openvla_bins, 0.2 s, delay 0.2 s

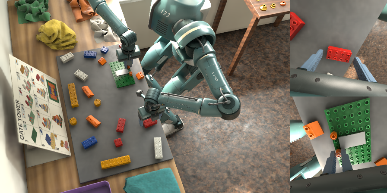R -87 -162 1641, -5 50 86, -95 24 -20, 15. L 23 109 1478, -4 51 86, 90 -36 26, 81. Base. Camera 1373, 5 -51 -86

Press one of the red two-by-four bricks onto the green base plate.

128 128 128 128 128 128 59 128 129 129 128 128 128 122 128 128 128
